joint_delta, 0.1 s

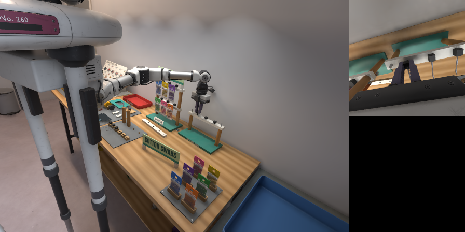R joints -8 94 88 71 87 93 135, 793 -291 960, 0 0 -100, -32 -95 0, 15. Torso joints 655. Base. Camera -168 -572 1404, 81 37 -45, 46 -88 10

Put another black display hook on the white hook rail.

R499496503502503495499485 B500500500
